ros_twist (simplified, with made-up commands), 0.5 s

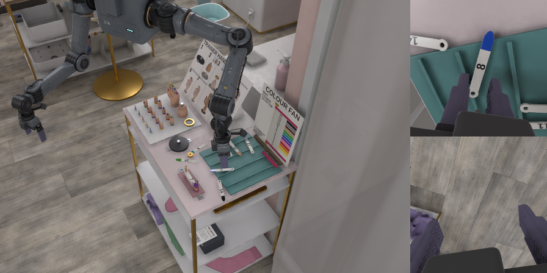R 526 -261 696, 0 0 -100, 0 -100 0, 94. L 321 680 835, 8 14 -99, -81 -56 -15, 24. Base. Camera 1297 1164 2097, -60 -36 -71, -51 86 0

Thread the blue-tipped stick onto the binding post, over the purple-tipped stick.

right_twist: {linear: {x: 0.000, y: 0.000, z: 0.000}, angular: {x: 0.00, y: 0.00, z: 0.00}}
right_gripper: {position: 0.094}
left_twist: {linear: {x: -0.003, y: 0.004, z: -0.006}, angular: {x: 0.01, y: 0.02, z: -0.09}}
left_gripper: {position: 0.024}
cmd_vel: {linear: {x: 0.000, y: 0.000}, angular: {z: 0.000}}
